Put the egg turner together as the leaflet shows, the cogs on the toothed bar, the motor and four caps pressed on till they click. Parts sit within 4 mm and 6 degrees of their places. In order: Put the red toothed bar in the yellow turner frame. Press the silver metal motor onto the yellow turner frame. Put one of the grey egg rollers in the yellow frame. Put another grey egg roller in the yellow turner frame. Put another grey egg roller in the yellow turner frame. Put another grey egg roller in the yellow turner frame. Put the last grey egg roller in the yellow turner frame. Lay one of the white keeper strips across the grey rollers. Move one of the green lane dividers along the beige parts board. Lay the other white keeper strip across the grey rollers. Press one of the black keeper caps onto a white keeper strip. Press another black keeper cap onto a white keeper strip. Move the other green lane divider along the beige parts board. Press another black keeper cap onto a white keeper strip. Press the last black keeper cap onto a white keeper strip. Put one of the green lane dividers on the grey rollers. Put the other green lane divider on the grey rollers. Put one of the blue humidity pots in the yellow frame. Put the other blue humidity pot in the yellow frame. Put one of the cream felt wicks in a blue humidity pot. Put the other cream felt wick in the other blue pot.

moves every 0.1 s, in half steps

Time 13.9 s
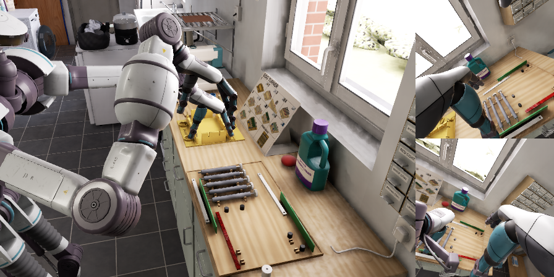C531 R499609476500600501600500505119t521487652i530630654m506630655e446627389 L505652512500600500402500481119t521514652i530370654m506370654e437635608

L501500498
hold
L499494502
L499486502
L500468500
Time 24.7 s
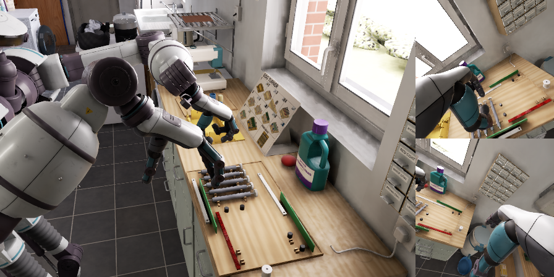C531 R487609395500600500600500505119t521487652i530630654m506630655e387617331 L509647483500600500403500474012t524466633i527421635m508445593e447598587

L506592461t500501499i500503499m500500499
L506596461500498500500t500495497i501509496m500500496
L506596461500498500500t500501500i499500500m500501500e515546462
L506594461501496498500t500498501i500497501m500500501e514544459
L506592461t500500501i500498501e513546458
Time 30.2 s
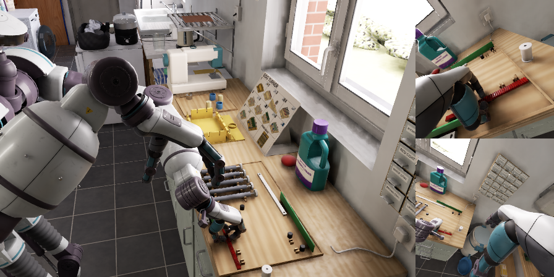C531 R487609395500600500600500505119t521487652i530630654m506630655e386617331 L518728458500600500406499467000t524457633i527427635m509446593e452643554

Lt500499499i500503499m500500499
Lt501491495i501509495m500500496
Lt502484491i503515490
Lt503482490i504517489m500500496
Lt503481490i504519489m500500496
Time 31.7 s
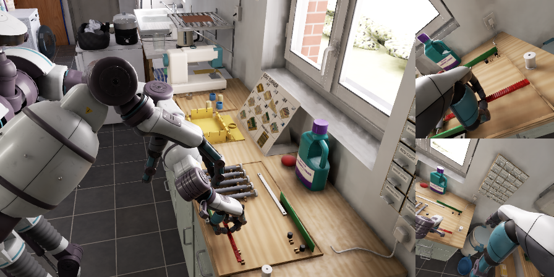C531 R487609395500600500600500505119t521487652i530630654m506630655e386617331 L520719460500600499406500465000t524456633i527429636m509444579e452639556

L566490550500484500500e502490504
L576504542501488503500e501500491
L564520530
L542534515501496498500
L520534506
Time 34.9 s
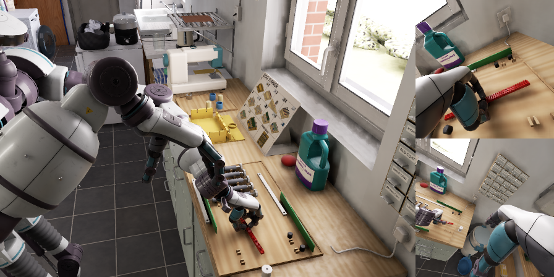C531 R487609396500600500600500505119t521487652i530630654m506630655e386617331 L537726470507599492410503457000t524456633i527429636m509444578e451644559

L500502500497500498500
L500504500497502498500
L500508500
L499512502
L500512500
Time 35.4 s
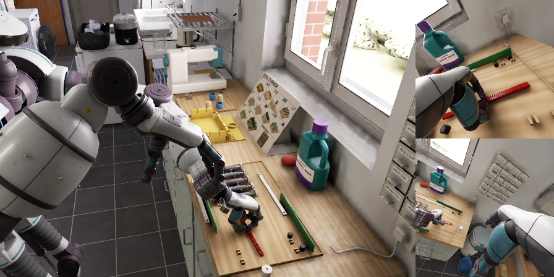C531 R487609396500600500600500505119t521487652i530630654m506630655e387617331 L537727470509599491409504458000t524456633i527429636m509444578e451645560

L500512500
L500500500
hold
Lt504481491i504519487
hold
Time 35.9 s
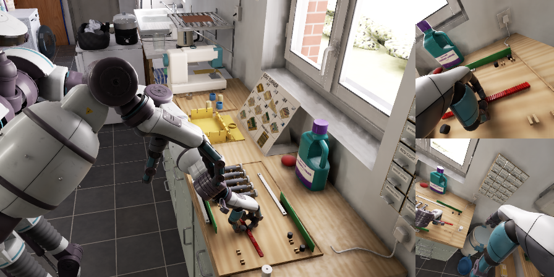C531 R487609395500600500600500505119t521487652i530630654m506630655e387617331 L537728470509599491409504458000t524456633i527429636m509444578e451645560

hold
hold
hold
L502500501t502486493i502515490
Lt501495498i501506497
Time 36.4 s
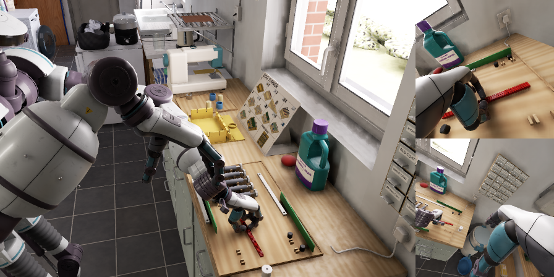C531 R487609395500600500600500505119t521487652i530630654m506630655e387617331 L537727470509599491409504458000t524455633i527429636m509444578e451645560

Lt501500500i501500500
Lt501501500i501499500
Lt500501500
Lt500501500i500499500
Lt500503500i500497500
Lt500508500i499492499m500501504
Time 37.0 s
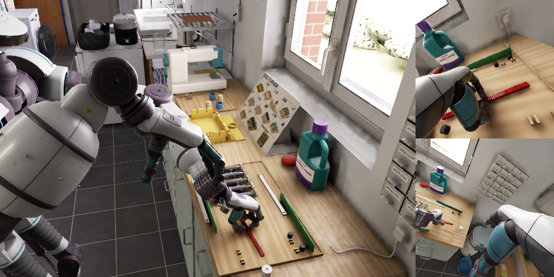C531 R487609395500600500600500505119t521487652i530630654m506630655e387617331 L537727470509599491409504458003t525458633i528425636m509444579e451645561

Lt500510500i499491499m500500507
Lt500506500i499494499m500500507
Lt500501500i499498500m500500508
Lm500500507
Lm500501506
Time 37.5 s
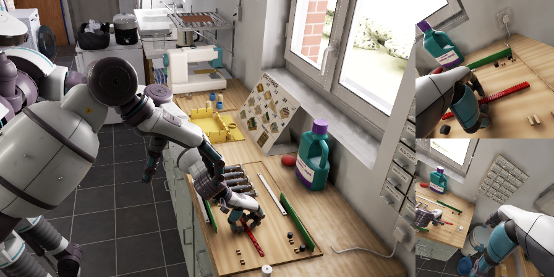C531 R487609395500600500600500505119t521487652i530630654m506630655e387617331 L537727470509599491409504458013t524465633i526418635m509445591e451645561

hold
hold
L500488500
L498474499t500501500
L495452490502498501500
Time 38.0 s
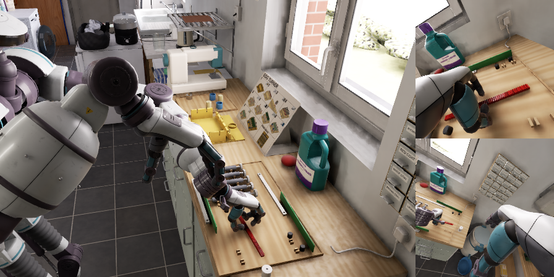C531 R487609395500600500600500505119t521487652i530630654m506630655e387617331 L537724470509599491409504458012t524465633i526418635m509446593e451644561

L489436476502498504500e510462485
L483420453504498505500e513452465
L477416440507498507500e513452447
L474426433509498508500e510460437
L478438443507498507500e507464441
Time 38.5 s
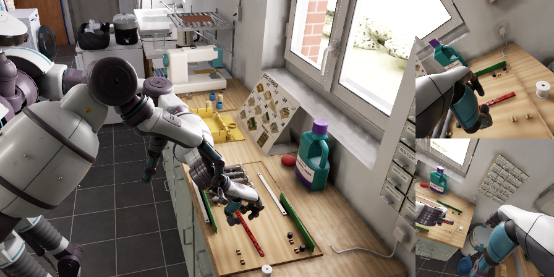C531 R487609395500600500600500505119t521487652i530630654m506630655e387617331 L531705457504600495410502456013t524465633i526418635m509446593e454634552

L486462460506498506500
L491486477
hold
hold
hold
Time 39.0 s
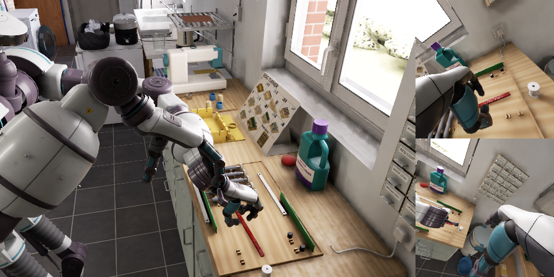C531 R487609396500600500600500505119t521487652i530630654m506630655e387617331 L530701453502600497410501456013t524465633i526418635m509446593e454631546

hold
hold
B504498500
L500500500 B515492499
B528484499
L508508495502500501500 B536479499
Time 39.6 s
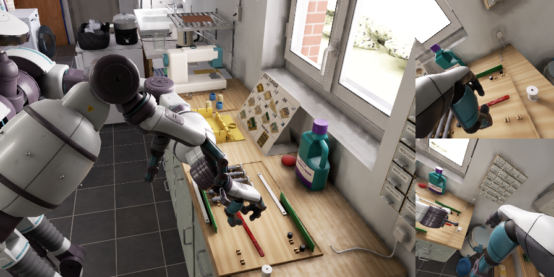C531 R490607394501600500600499505119t521486652i530630654m506630655e392617328 L534700451503600497410501456013t524465633i526418635m509446593e460631543

B535480499
B525486499
hold
hold
hold
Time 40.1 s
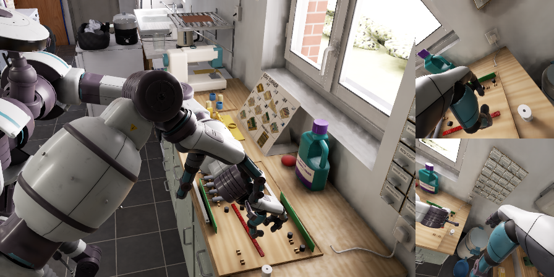C531 R504610386500600501600500504119t521486652i530630654m506630655e403617323 L547702443502600498410501456013t524465633i526418635m509446593e471631536

hold
L508510495
hold
hold
hold
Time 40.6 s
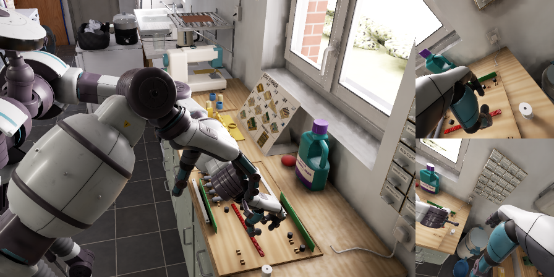C531 R504610386500600501600500504119t521486652i530630654m506630655e402617323 L546702444502600498410501456013t524465633i526418635m509446593e470631537

hold
hold
L500506496t500499500i500501500
R507504497 L501516491502500501500t500496500i500504500
L498532484t500495498i500505498m500500499
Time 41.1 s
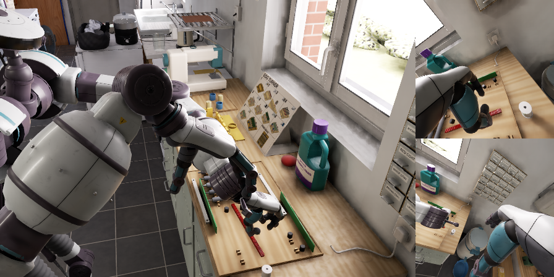C531 R503609387500600500600500504119t521486652i530630654m506630655e402617323 L545702444502600498410501456011t524464633i526420635m509446593e470631536

L493548481502500501500t499500500i500501500m500500501
L488556478502500504500t500501500i500501500
L490556479t500496499i501506498m500500498e488552471
L494542484502498501500t500500501i500501500m500499500e490548479
L495532492t500499500i500501500e493532488
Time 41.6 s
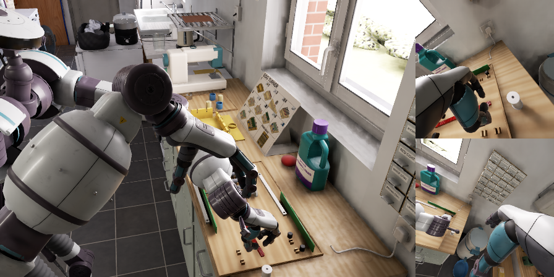C531 R502609387500600500600500504119t521486652i530630654m506630655e402617323 L543715439500600500410499456004t524461632i527425634m509446592e468642529

L499512497t500501501i499497502m500500501
hold
hold
hold
hold
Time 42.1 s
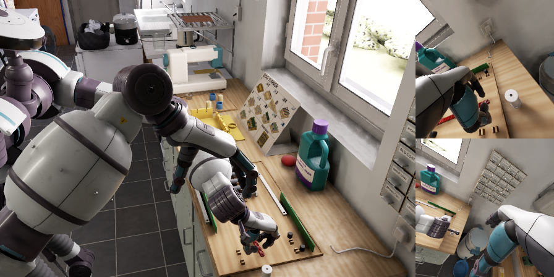C531 R502609387500600500600500504119t521486652i530630654m506630655e402617323 L543717438500600500411500455007t524461633i526423636m509446593e468643528

hold
hold
hold
hold
L507506504500502500500
L511516509500504500500e495522508
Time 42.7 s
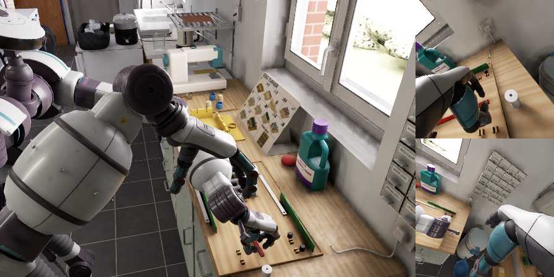C531 R502609387500600500600500504119t521486652i530630654m506630655e402617323 L543717438500600500410500456007t524461633i526423636m509446593e468643528

L516528515500506500500e491538511
L516536515500508500500e491536511
L514532511
L507526504
L500514500
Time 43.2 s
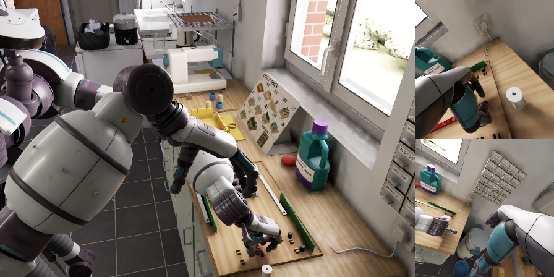C531 R503609387500600500600500504119t521486652i530630654m506630655e402617323 L547724441500600500408500460007t524461633i526423636m509446593e466650530

hold
hold
hold
hold
L500502500
L500504500
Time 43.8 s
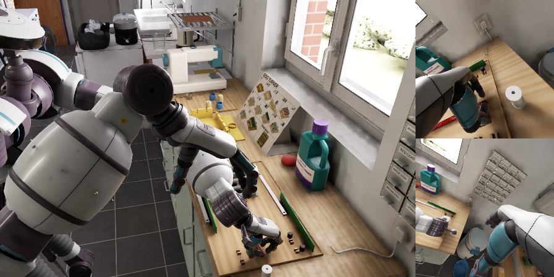C531 R503609387500600500600500504119t521486652i530630654m506630655e402617323 L546725441500600500408500460007t524461633i526423636m509446593e465650530

L500506500
L500506500
L500506500
L500508500
L500510500
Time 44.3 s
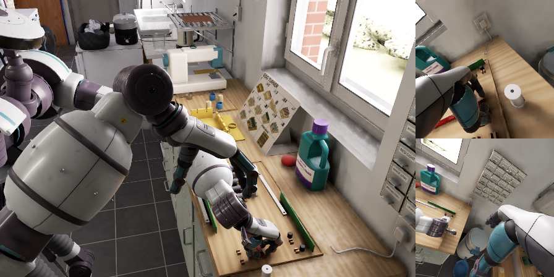C531 R503609387500600500600500504119t521486652i530630654m506630655e402617323 L546727441500600500408500460007t524461633i526423636m509446593e465651530

L500510500
L500508500
L500510500
L500500500
Li500499501
